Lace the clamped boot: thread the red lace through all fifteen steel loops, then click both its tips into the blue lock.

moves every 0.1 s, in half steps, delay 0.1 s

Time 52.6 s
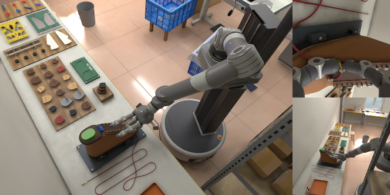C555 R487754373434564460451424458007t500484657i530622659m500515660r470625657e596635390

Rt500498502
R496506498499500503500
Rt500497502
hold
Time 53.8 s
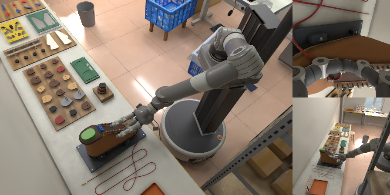C555 R488755372434564460451423458000t500490659i530621661m500510662r470625657e597636389

Rt500503498i500497502m500494496r500493506
R501502497498500504500i500497502r500492506
R504498492494500506500i500499500r500494505
R510496486492498506500i500501499r500493505
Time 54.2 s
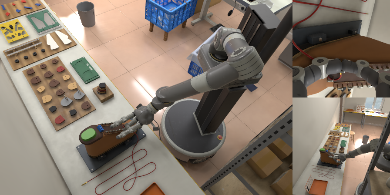C555 R488754372433562460452422459000t500490658i530612667m500509660r470617663e597636389

R515496483491496504500r500493505
R520496480488494500500r500496503
R522498478486494497500r500496502e498498501
R515498483489494498500
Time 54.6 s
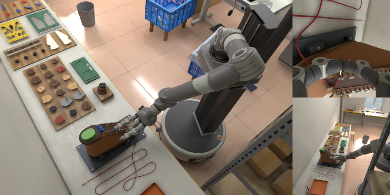C555 R491754368433559454455419463000t500490658i530610669m500509660r470611668e599637388

hold
Ri500504497r500497502
hold
hold
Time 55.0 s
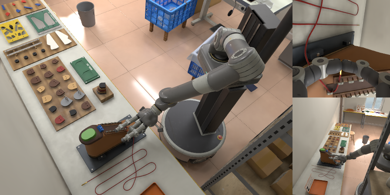C555 R493753366435557449455418465000t500490658i530609669m500509660r470607670e598637388

R508498502508494502500i500504497m500494497r500497501
R522494500522484505500i500503498r500496502
R533494507536472507500i500502498r500496502
R538496518547460510500t500504498i500502499
